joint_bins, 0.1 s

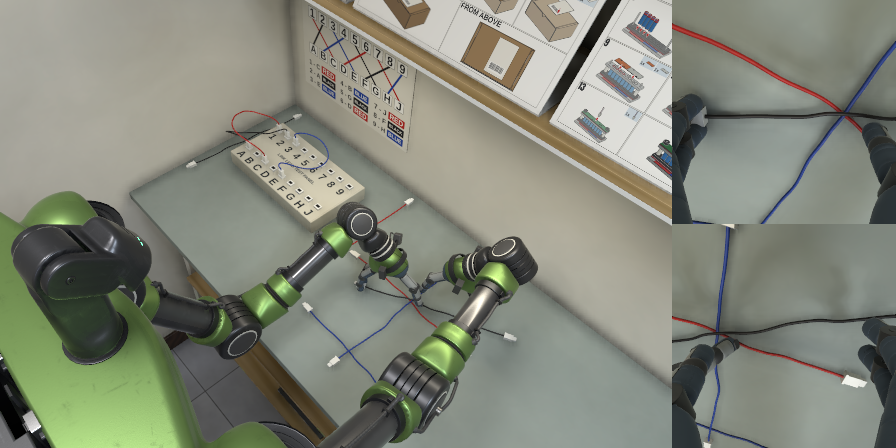R joints -10 53 45 48 -103 88, 702 -17 60, -4 12 -99, 35 -93 -13, 119, tips 0 -68 147, 12 69 146, -12 68 146. L joints -3 24 89 39 -89 125, 637 109 20, 5 -8 -100, 40 -91 9, 126, tips 0 74 144, 12 -71 146, -12 -71 146. Torso joints 520. Base. Camera 9 -428 1218, 42 49 -76, 76 -65 0

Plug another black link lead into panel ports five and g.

128 127 129 128 128 128 254 128 128 128 128 128 128 128 128 128 128 129 130 128 126 130 254 128 127 128 128 129 129 128 128 128 128 128 128 128
